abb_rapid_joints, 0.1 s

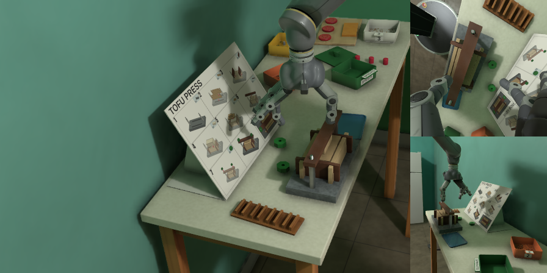R joints 1 22 4 112 -15 53 -36, 550 21 176, 0 1 -100, 90 43 0, 105, tips 0 -70 176, 30 124 157, 0 58 178, -30 124 157. Torso joints 852. Base. Camera -20 1197 1015, 51 -66 -55, -83 -54 -12
MoveAbsJ [1.4,22.3,4.1,112.4,-15.4,53.0,-36.1], vmax, fine, tool0;
g_MoveTo 104.7;
Set_thumb [0.0,-70.1,176.4];
Set_index [30.3,124.3,156.6];
Set_middle [0.0,58.0,178.0];
Set_ring [-30.3,124.2,157.4];
Set_torso [851.5];
Set_base [0.0,0.0,0.0];

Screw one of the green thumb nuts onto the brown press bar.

MoveAbsJ [1.8,25.5,6.0,108.4,-17.2,54.2,-43.3], vmax, fine, tool0;
g_MoveTo 86.5;
Set_thumb [0.0,-61.6,175.4];
Set_index [30.3,124.4,156.5];
Set_middle [0.0,46.0,178.0];
Set_ring [-30.3,124.7,157.3];
Set_base [0.1,0.0,0.0];
